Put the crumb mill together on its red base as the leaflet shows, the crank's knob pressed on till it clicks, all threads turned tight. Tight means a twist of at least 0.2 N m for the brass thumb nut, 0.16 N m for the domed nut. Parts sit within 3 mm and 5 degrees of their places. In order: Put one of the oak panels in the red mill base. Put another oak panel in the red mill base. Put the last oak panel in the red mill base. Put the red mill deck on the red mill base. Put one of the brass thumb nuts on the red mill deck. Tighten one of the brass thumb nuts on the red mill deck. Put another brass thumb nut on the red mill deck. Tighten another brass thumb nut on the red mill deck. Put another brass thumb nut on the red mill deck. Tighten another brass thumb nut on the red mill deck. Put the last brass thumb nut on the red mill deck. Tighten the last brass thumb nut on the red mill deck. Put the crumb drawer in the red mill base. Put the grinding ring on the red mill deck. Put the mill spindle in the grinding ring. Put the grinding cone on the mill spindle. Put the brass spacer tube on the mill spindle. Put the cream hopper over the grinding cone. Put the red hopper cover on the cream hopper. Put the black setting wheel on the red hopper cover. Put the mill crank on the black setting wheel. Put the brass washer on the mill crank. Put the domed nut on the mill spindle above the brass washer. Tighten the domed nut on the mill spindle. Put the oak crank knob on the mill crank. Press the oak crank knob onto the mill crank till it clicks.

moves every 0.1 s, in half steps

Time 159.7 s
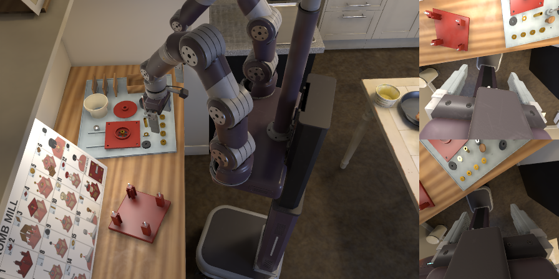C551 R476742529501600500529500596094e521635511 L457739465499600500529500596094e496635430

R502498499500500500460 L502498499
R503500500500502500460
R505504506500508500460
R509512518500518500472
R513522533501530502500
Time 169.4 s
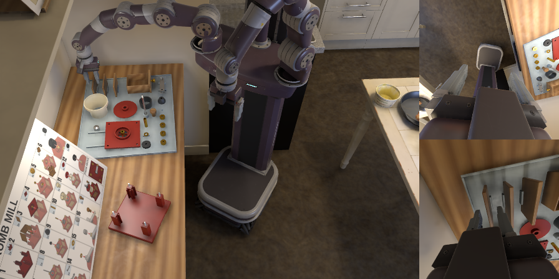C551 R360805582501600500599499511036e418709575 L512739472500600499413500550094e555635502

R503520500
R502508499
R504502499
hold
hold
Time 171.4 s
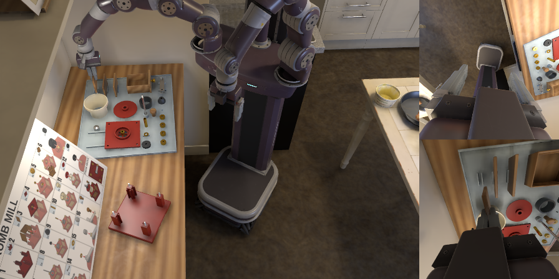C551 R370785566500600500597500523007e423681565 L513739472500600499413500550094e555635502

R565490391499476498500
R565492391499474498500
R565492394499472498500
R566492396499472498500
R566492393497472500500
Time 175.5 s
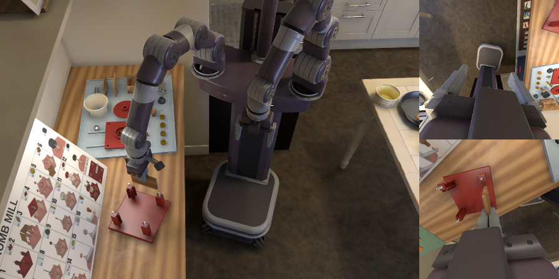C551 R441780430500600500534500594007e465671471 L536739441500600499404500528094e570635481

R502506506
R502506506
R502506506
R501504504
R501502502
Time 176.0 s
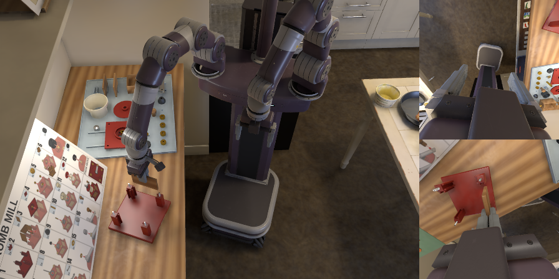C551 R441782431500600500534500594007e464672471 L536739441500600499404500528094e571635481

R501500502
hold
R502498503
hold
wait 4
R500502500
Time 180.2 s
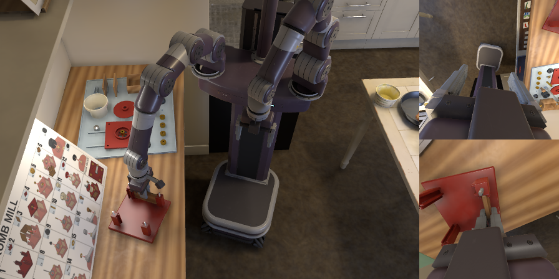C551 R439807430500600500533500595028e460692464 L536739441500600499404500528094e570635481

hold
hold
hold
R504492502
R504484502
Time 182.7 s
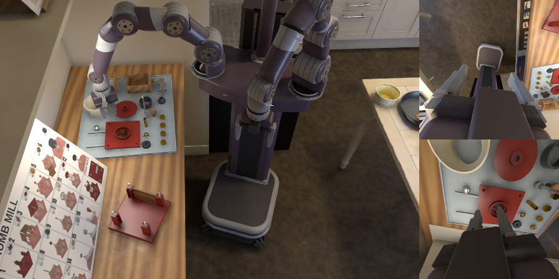C551 R392794522501600499589500545036e430677523 L536739442500600499404500528094e570635481

R455504611503522500500
R457504614501522502500
R460504615501522502500
R464504614503520500500
R467504614503518500500
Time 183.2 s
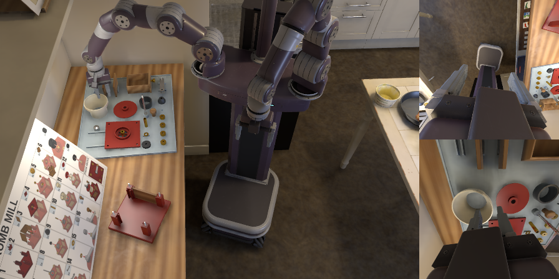C551 R380795553501600499596499526036e426685542 L536739442500600499404500528094e571635481

R470504614501518502500
R476504612501518502500
R482504605501516502500
R486502587501512502500
R490502566503508500500
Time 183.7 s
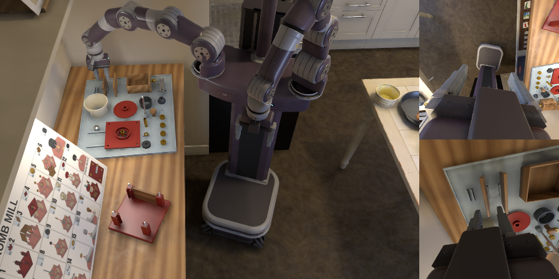C551 R375796578501600499599500513036e426697558 L536739442500600499404500528094e571635481

R493502541
R496500521501502502500
R499498508501502502500
hold
hold
hold
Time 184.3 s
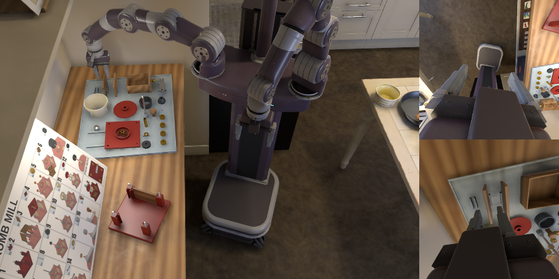C551 R373797584500600500599500511036e427701561 L536739442500600499404500528094e571635481

hold
hold
R502498496
hold
hold
R503498500
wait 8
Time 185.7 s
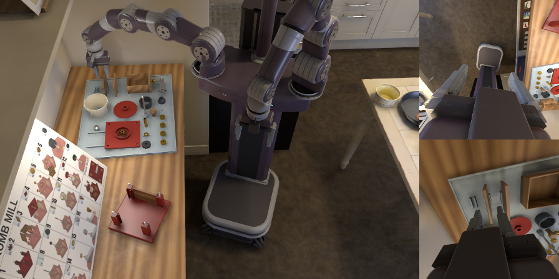C551 R373797584500600500599500511036e427701560 L536739442500600499404500528094e571635481

R502504499
R500512497
R499526496501500502500
R499538496
R500540497
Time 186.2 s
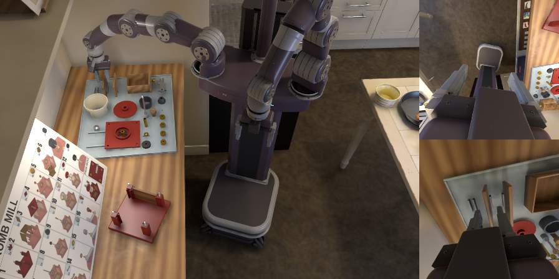C551 R373804583500600500599500511036e426707560 L536739442500600499404500528094e571635481

R502534499
R503522500
R503510500
hold
hold
hold
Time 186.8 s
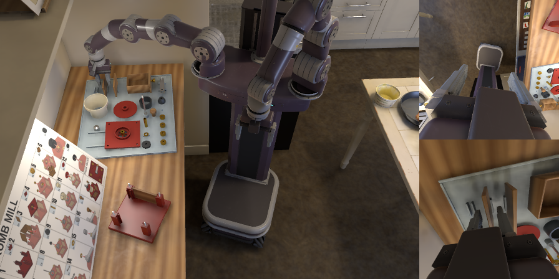C551 R373808584500600500599500511036e426712560 L536739442500600499404500528094e571635481

R502498499500500500464
hold
hold
hold
hold
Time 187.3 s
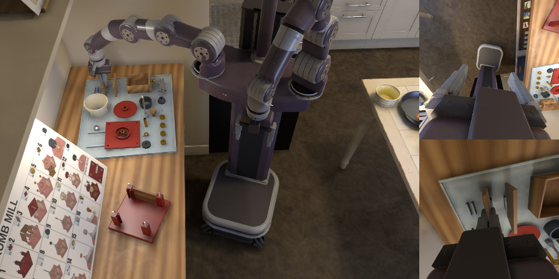C551 R373809583500600500599500511007e426713560 L536739442500600499404500528094e571635481

hold
R504496499
R504492499
R502480499
R502466499
R508452491500496500500
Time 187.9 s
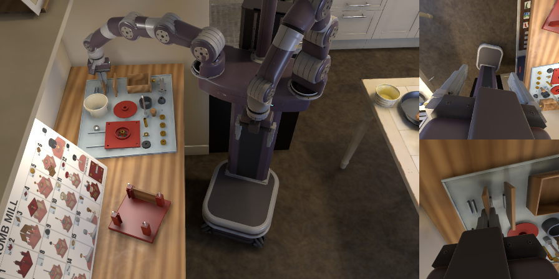C551 R373805583500600500599500511007e426708560 L536739442500600499404500528094e571635481

R519438475500490500500
R533426457500482500500
R541418443499476498500
R547432423499470498500
R552460404500460497500
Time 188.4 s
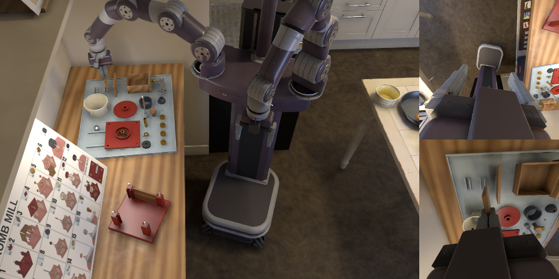C551 R379788573498600501596501526007e430681553 L536739442500600499404500528094e571635481

R551482390500452497500
R546490383498446497500
R544492380498444497500
R544494380499442498500
R541494380499440498500
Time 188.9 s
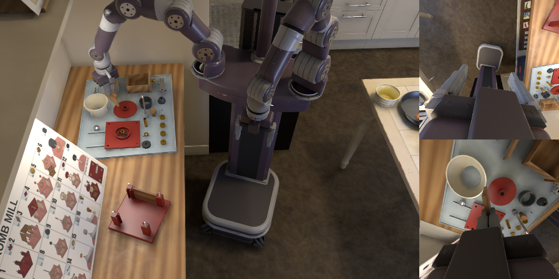C551 R393784539499600501569500572007e434669535 L536739442500600499404500528094e570635481

R538492379499438498500
R537492378499436498500
R534494377499436498500
R532494379499436498500
R531492377497434500500
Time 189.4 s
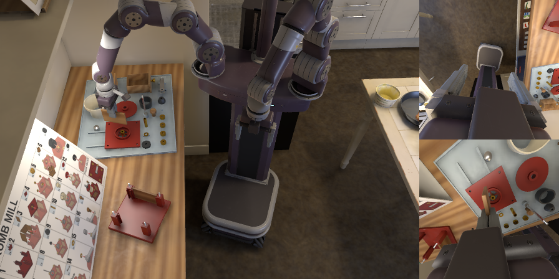C551 R402782506500600501516499599007e439666514 L536739441500600499404500528094e570635481

R531492377497434500500
R531492377500436500500
R531492377500438500500
R528492377497440500500
R528494377497440500500
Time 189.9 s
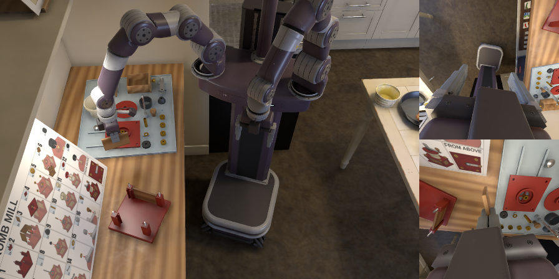C551 R409780475499600502462498593007e445667494 L536739441500600499404500528094e570635481

R528492377497440500500
R528492377499442498500
R527492378499446498500
R525494379497448500500
R523496386497452500500
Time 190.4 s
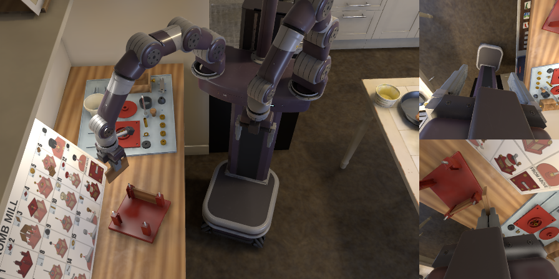C551 R415779442500600501420499560007e451676477 L536739441500600499404500528094e571635481

R520504401498460501500
R517516424497470502500
R514518449497478500500
R509512473497486500500
R506506488
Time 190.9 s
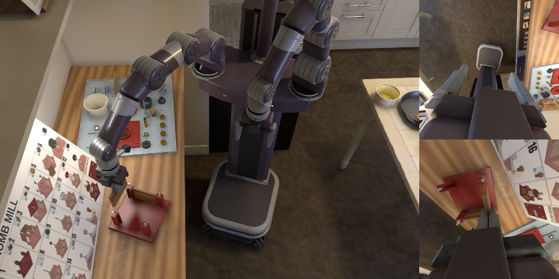C551 R419783420500600500405500533007e454687467 L536739441500600499404500528094e571635481

hold
R503498500
hold
hold
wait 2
R502496503
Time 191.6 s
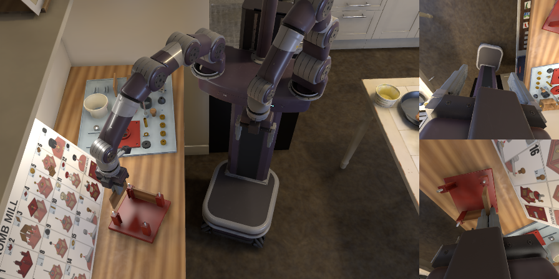C551 R419783419500600500405500532007e454688467 L536739441500600499404500528094e571635481

hold
hold
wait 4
R502502503
R502506503
R504514502
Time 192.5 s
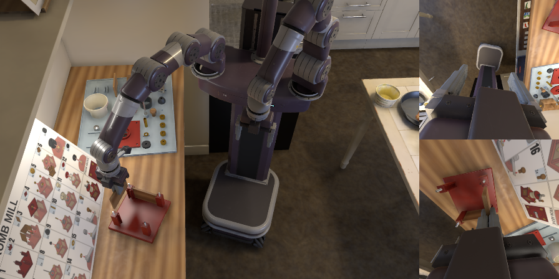C551 R419784420500600500405500532007e454689467 L536739441500600499404500528094e571635481

R504520502
R503516500
R503510500
R503504500
R502504503
